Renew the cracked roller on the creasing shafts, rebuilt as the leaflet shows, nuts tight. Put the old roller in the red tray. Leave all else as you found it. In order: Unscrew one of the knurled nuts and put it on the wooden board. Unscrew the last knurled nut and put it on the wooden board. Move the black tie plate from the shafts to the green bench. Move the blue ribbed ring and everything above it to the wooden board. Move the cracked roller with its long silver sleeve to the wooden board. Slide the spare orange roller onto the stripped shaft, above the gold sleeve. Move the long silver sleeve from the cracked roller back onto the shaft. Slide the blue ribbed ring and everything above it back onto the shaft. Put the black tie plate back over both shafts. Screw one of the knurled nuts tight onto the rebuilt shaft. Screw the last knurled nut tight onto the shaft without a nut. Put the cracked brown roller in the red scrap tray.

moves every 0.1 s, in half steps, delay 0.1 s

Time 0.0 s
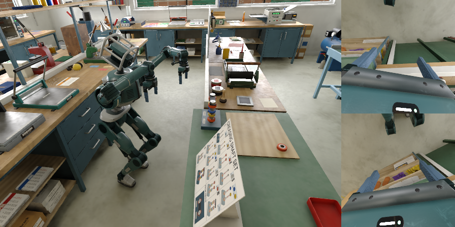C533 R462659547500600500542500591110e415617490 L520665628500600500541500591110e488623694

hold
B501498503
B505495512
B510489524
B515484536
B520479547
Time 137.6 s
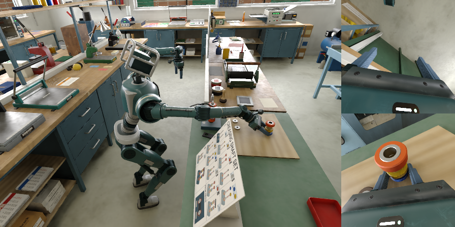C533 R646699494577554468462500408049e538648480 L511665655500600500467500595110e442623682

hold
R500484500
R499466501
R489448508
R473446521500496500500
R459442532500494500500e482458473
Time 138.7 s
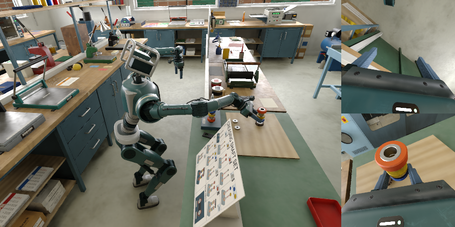C533 R631679505579554472466500406047e532636472 L511665655500600500467500595110e442623682

R438450548500494500500
R436450546500496500500e484470493
R435452548500496500500e486466500
R432454551500494500500
R431456549
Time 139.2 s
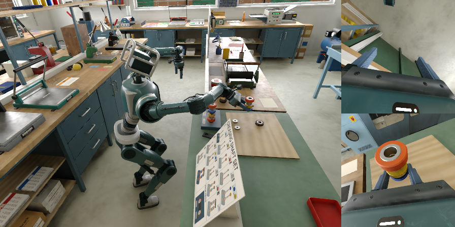C533 R615666517580554476471500404047e528629469 L511665655500600500467500595110e442623682

R431458549500496500500
R431460549500494500500
R428462549500494500500
R425466549500496500500e490466518
R425470549500496500500
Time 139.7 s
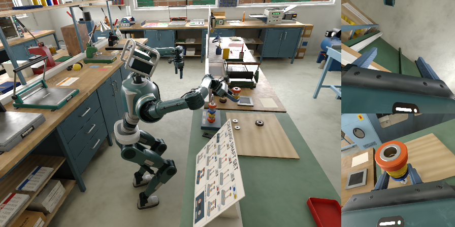C533 R597655530581554480475501403047e526622471 L511665655500600500467500595110e442623682

R425474549500494500500
R422478549
R421484548500496500500
R425488546500496500500
R439496535500496500500e494476528
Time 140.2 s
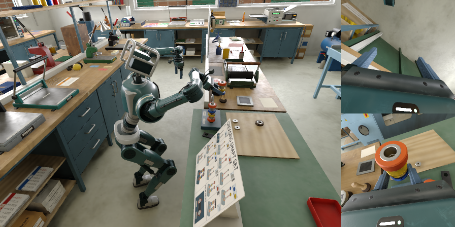C533 R576649542582554483479501402047e524615477 L511665655500600500467500595110e442623682

R457500525500496500500
R477500514
R491500506
hold
hold
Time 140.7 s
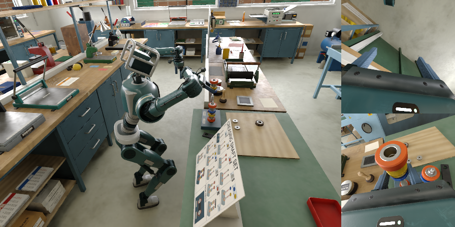C533 R567649548583554485482501402047e523611482 L511665655500600500467500595110e442623682

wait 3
R497510500
R494524497
R496530499
R497528500
R499528501497498500500
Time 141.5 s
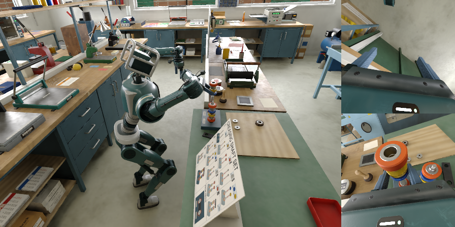C533 R566654548583554485482501402047e524612482 L511665655500600500467500595110e442623682

R500524500
R500514500500500500500
hold
hold
hold
R500514500
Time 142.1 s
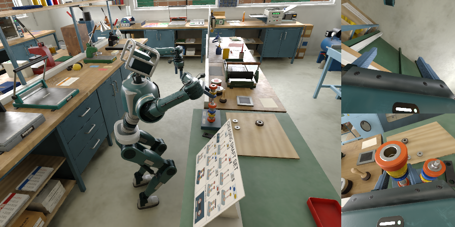C533 R566658548583554485482500402047e526614482 L511665655500600500467500595110e442623682

R500530500
R500544500e511510509
R500548500e513512510
R500552500e514518511
R500552500e514520511
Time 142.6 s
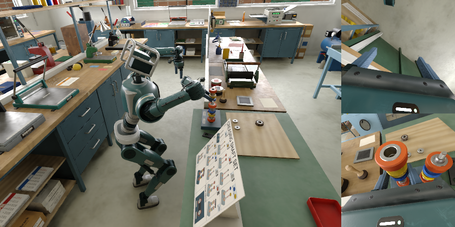C533 R566667548583554485482500402047e528617484 L511665655500600500467500595110e442623682

R500548500
R500542500
R500532500
R500520500
R500508500
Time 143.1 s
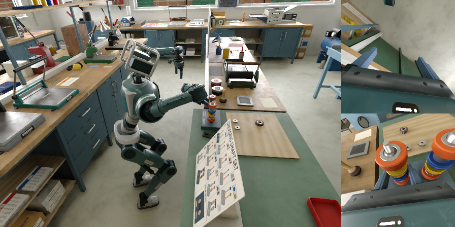C533 R566679548583555485482500402047e532622487 L511665655500600500467500595110e442623682

hold
hold
hold
R500500500500500500521
hold
hold
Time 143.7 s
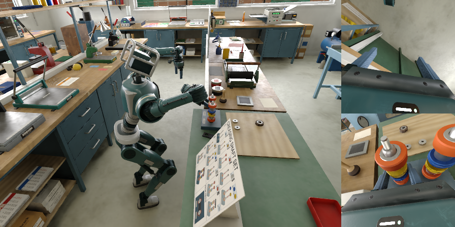C533 R566680548583554485482500402052e532622487 L511665655500600500467500595110e442623682

hold
hold
hold
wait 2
R486490503
R469478506
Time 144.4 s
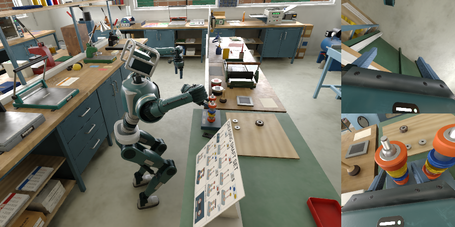C533 R566680548583554485482500402068e532622487 L511665655500600500467500595110e442623682

R452468508
R446464508e486468517
R453466501501502507500e477460506
R463470491503504514487e472460489
R470476470504508524500e472476457
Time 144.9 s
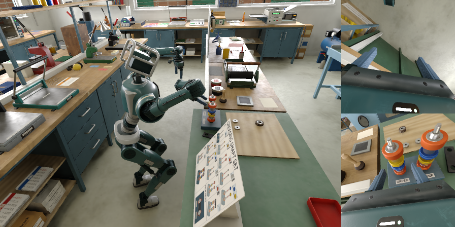C533 R554671549581557485482500402068e529616489 L511665656500600500467500595110e442623682

R473480450506510531500e473496431
R473486433508512534500
R473494425510512535500
R475504418510512535500
R479512417510512535500
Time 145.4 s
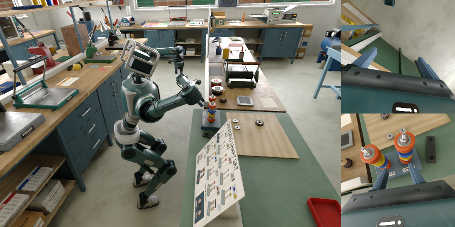C533 R547667534560578483473500404055e522616471 L511665655500600500467500595110e442623682

R485522414511512534500
R493530411511512534500
R502538408511512534500
R512544410513512533500
R524550414513510533500
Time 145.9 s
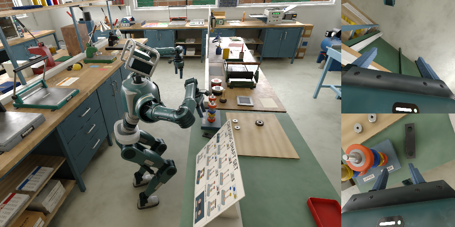C533 R545675510531594488462500407055e512633447 L511665655500600500467500595110e442623682

R538552420514510531500
R551552429513510530500
R555548442511510525500e493514493
R548536461508508517500
R535520479506506511500
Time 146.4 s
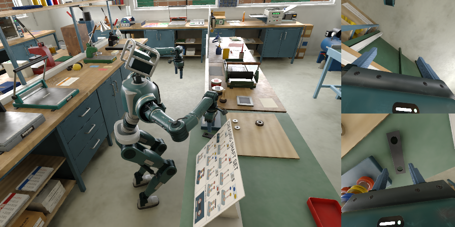C533 R556688492504600498454500411055e504646438 L511665655500600500467500595110e442623682

R518510493503502506500
R507502499
hold
hold
hold
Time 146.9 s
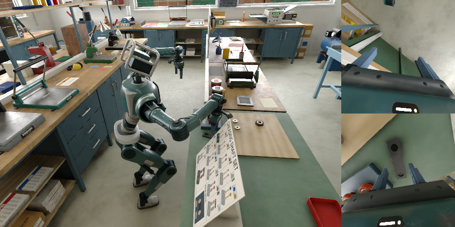C533 R559690490500600500453500412055e505646439 L511665655500600500467500595110e442623682

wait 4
R500516500
R500532500500502500500
R500548500
R500550500
R500544500
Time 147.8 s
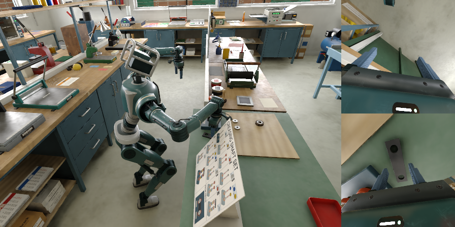C533 R559696490500600500452500412055e505648439 L511665655500600500467500595110e442623682

R500530500
R500514500
R500504500
hold
R500500500500500500470
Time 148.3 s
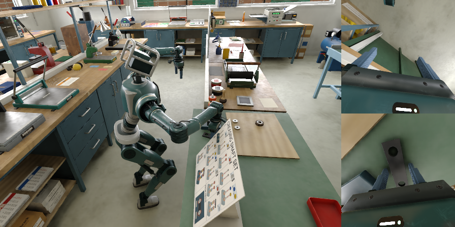C533 R559702490500600500452500412055e505649438 L511665655500600500467500595110e442623682

hold
hold
hold
hold
hold
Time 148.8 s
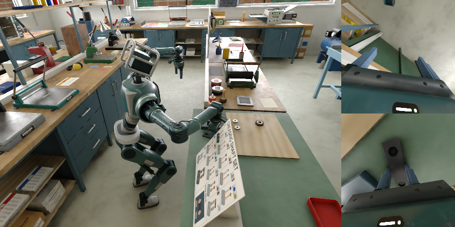C533 R559703490500600500452500412037e505649438 L511665655500600500467500595110e442623682

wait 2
R500482500
R503464500500496500500
R517450506500474500500
R534444511500448500500
R549434524500428500500e544456538
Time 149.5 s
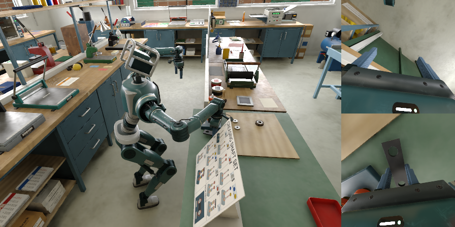C533 R562695491500600500464500407037e506648439 L511665655500600500467500595110e442623682

R559426537499418501500e551446551
R558420550499416499500e555446561
R549420558500418500500e549450564
R539420565501422499500e542450565
R529422572501426499500
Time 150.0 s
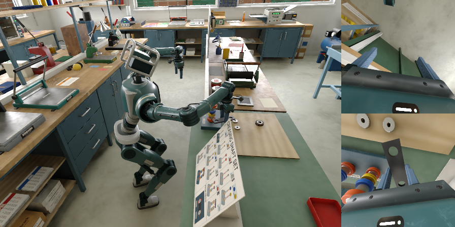C533 R576675502499600500535500406037e519635453 L511665655500600500467500595110e442623682

R515422578499428499500
R501426581499428499500
R484432583500430500500
R467442583500434500500
R447456578500440500500
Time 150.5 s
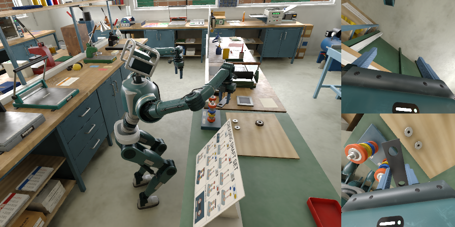C533 R576656523500600500585500447037e527624470 L511665655500600500467500595110e442623682

R435472568500446500500e493472518
R440486545500458500500e486472506
R456496527500470500500e487482499
R477502511501484501500
hold
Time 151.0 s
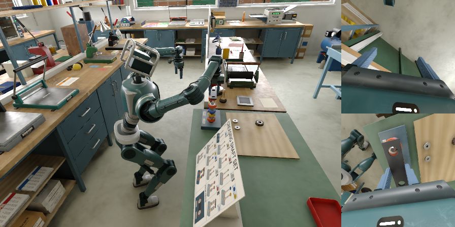C533 R563651536501600499599499483037e526618475 L511665655500600500467500595110e442623682

hold
hold
hold
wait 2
R500512500
R501522499500502500500
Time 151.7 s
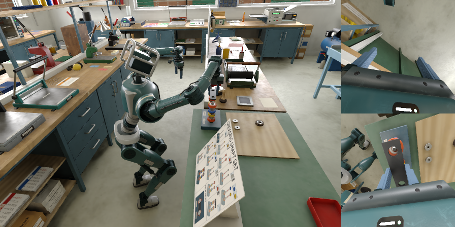C533 R563651536500600500599500484037e526618475 L511665655500600500467500595110e442623682

R501528499
R500526500
R500526500
R500524500
R500524500
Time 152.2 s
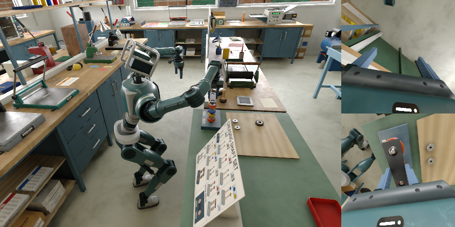C533 R563658536500600500599500483037e526621473 L511665655500600500467500595110e442623682

R500520500
R500512500
hold
hold
hold
R501500499500500500515
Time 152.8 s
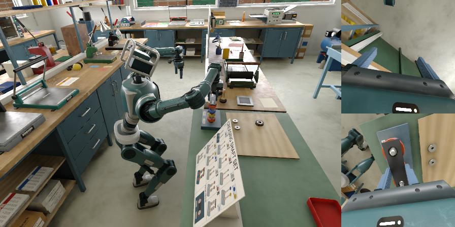C533 R563662536500600500599500483037e527622472 L511665655500600500467500595110e442623682

hold
R500500500
hold
hold
hold
R500482500
